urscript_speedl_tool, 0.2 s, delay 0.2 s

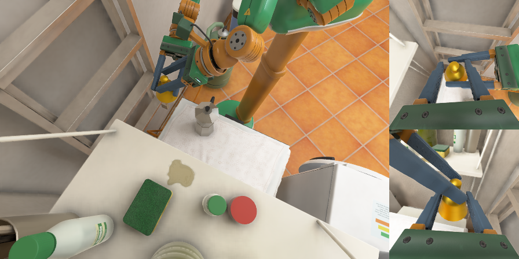R -72 444 284, -27 30 -91, -96 2 29, 51. L -72 411 290, -73 67 15, 19 -2 98, 45. Camera 849, 2 94 35, 100 -2 0

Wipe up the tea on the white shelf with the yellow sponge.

speedl(in_tool([0.000, 0.000, 0.000, 0.00, 0.00, 0.00]), a=5) # right
rq_move(125) # right
speedl(in_tool([0.048, -0.015, -0.130, 0.06, 0.00, 0.00]), a=5) # left
rq_move(0) # left
